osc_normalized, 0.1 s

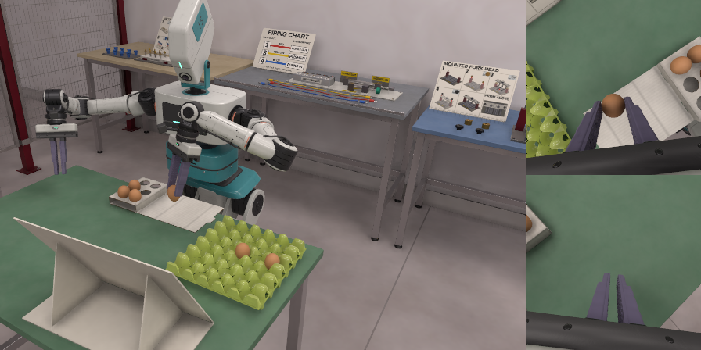R 475 -304 889, 30 25 -92, 65 -76 0, 13. L 416 162 923, 26 -11 -96, -41 -91 -1, 41. Base. Camera 1399 988 1613, -79 -41 -45, -48 88 4

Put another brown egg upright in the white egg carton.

[0.000, 0.000, 0.000, 0.000, 0.000, 0.000, 0.80, -0.050, -0.167, 0.002, 0.005, 0.010, -0.105, 0.42, 0.000, 0.000, 0.000]
